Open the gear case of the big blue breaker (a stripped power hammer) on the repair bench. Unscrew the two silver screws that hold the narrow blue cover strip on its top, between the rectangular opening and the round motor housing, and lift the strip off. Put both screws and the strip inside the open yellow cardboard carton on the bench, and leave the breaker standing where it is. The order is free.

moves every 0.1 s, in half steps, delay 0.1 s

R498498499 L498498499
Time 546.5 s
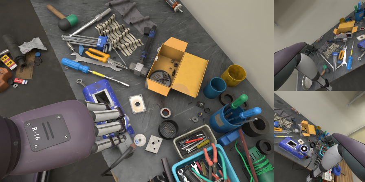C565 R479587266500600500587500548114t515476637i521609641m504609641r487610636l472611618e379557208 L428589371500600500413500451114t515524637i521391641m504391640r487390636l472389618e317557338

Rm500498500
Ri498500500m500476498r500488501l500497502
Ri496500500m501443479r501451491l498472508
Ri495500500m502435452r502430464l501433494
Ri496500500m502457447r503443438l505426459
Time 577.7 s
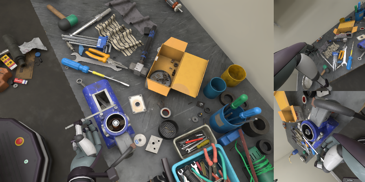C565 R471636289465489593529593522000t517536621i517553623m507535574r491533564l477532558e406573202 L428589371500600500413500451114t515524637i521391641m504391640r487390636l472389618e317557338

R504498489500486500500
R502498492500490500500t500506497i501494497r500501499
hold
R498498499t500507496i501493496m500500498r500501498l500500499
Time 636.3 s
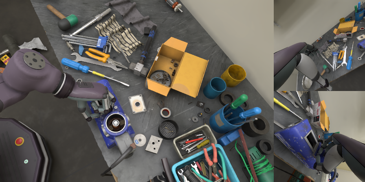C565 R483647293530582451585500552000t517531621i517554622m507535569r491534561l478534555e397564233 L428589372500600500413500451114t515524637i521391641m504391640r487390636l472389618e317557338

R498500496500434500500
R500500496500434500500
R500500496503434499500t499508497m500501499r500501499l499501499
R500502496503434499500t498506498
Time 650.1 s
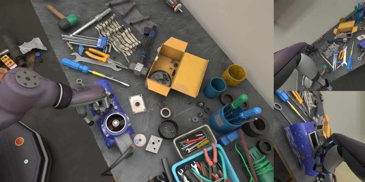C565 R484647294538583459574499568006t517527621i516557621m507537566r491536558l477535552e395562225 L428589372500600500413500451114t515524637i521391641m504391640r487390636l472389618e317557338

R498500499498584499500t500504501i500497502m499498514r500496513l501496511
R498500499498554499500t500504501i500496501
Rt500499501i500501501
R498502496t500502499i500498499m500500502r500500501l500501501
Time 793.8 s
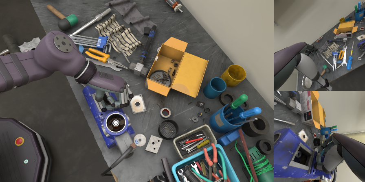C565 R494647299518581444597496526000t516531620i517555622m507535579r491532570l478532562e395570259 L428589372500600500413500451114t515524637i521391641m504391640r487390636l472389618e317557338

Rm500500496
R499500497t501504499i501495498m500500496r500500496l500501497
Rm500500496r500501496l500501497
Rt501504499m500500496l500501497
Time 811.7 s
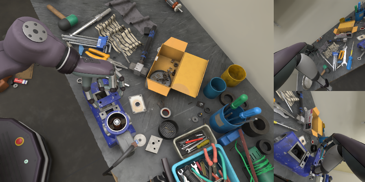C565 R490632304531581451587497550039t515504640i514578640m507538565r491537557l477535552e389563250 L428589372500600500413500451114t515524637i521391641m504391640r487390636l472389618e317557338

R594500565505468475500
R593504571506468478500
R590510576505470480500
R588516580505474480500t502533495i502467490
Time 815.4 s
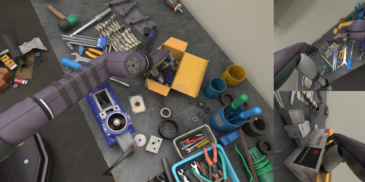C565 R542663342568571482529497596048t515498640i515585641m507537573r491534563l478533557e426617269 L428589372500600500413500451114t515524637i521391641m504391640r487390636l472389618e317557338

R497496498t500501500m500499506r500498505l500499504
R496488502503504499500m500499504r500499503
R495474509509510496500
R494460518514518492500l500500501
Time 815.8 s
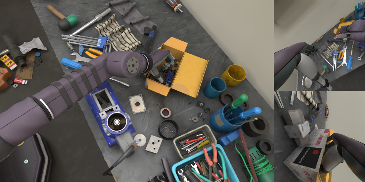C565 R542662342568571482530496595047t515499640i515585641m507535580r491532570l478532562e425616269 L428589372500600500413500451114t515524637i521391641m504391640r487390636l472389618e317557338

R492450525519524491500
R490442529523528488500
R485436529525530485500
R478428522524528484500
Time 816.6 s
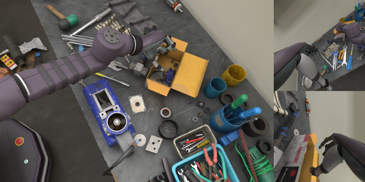C565 R536643348572566479550472582047t515499640i515585641m507535580r491532570l478532563e412600276 L428589372500600500413500451114t515524637i521391641m504391640r487390636l472389618e317557338

R415406471
R408406471
R402406473
R416422476
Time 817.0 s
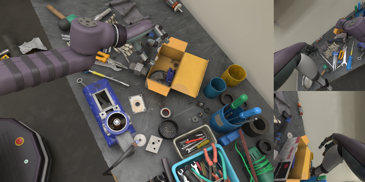C565 R523628344572566479551469580047t515499640i515585641m507535580r491532570l478532563e401581270 L428589372500600500413500451114t515524637i521391641m504391640r487390636l472389618e317557338

R445450484
hold
hold
hold
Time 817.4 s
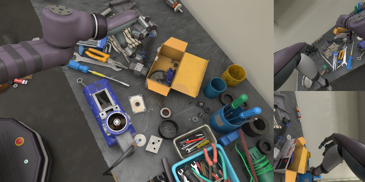C565 R514620342572566479551469580047t515499640i515585641m507535580r491532570l478532563e396575266 L428589372500600500413500451114t515524637i521391641m504391640r487390636l472389618e317557338

hold
hold
hold
hold
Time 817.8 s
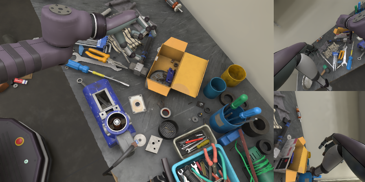C565 R514620342572566479552469580047t515499640i515585641m507535580r491532570l478532563e396575266 L428589372500600500413500451114t515524637i521391641m504391640r487390636l472389618e317557338

hold
hold
hold
hold
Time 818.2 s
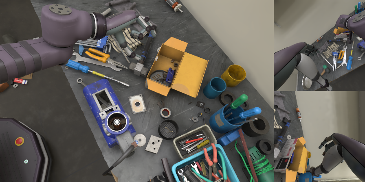C565 R514620342572566479552469580047t515499640i515585641m507535580r491532570l478532563e396575266 L428589372500600500413500451114t515524637i521391641m504391640r487390636l472389618e317557338

hold
hold
hold
hold
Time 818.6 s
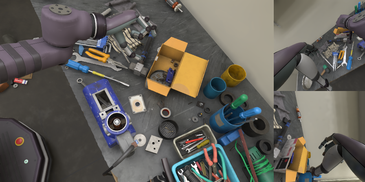C565 R514620342572566479552469580047t515499640i515585641m507535580r491532570l478532563e396575266 L428589372500600500413500451114t515524637i521391641m504391640r487390636l472389618e317557338

done
